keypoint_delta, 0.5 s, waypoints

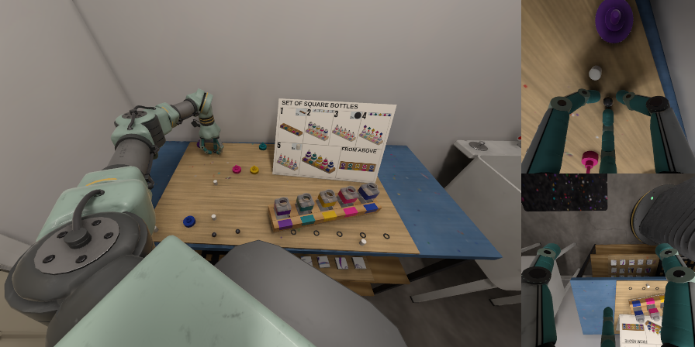R 520 283 -43, 0 100 0, -84 0 54, 142, tips 0 -82 147, 71 41 147, -71 41 147. L -223 536 651, 0 100 0, 2 0 100, 27, tips 0 22 147, 19 -11 146, -19 -11 146. Base. Head 32 47. Camera 562, 0 73 68, 100 0 0

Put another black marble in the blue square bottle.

R500500500500500500500500500 L500501500500500492500500508t500498499i498501499m502501499 B500500500
